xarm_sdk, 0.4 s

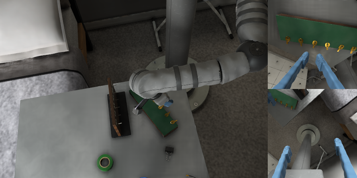R 327 -94 361, 0 0 -100, 17 -99 0, 124. L 510 184 70, -31 15 -94, -42 -91 0, 21. Camera 889 370 992, -34 -31 -89, -52 85 -10
right.set_servo_cartesian([326.9, -94.1, 361.2, -179.9, 0.0, 9.6])
right.set_gripper_position(850)
left.set_servo_cartesian([510.3, 183.6, 70.2, -180.0, 20.3, -25.0])
left.set_gripper_position(143)

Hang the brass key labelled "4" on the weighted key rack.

right.set_servo_cartesian([326.9, -94.2, 361.2, -179.9, 0.0, 9.6])
left.set_servo_cartesian([510.6, 183.4, 66.8, -180.0, 20.2, -23.5])
